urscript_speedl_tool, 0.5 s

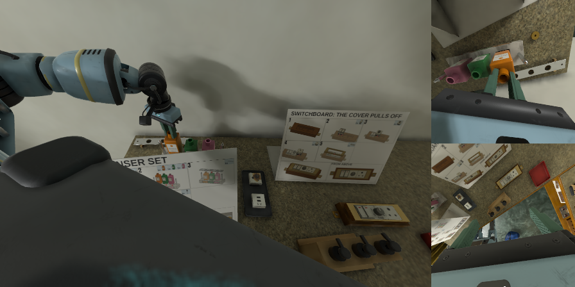R 480 86 104, 0 100 0, 91 0 -42, 110. L -171 401 385, 0 100 -1, -88 1 48, 22. Base. Head 25 50. Camera 584, 0 77 64, 100 0 0

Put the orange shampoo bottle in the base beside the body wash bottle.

speedl(in_tool([0.000, 0.000, 0.000, 0.00, 0.00, 0.00]), a=5) # right
rq_move(0) # right
speedl(in_tool([-0.001, 0.004, 0.018, 0.00, 0.00, 0.00]), a=5) # left
rq_move(254) # left
set_base([0.000, 0.000, 0.000])
set_head([0.00, 0.00])
